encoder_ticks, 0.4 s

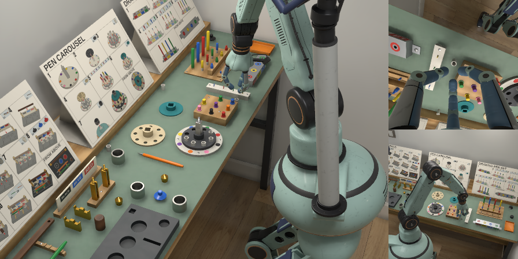R joints 54 23 119 15 29 -137, 239 -353 76, 4 -5 -100, 33 94 -3, 22, tips 0 -19 146, 17 10 146, -17 9 146. Torso joints 248. Base. Camera -34 1311 1187, 20 -77 -61, -97 -25 0
2657,2315,3404,2224,2380,491,22,0,-19,146,17,10,146,-17,9,146,248,0,0,2048

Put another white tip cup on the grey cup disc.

2651,2348,3412,2245,2335,474,22,0,-19,146,17,10,146,-17,9,146,248,0,0,2048
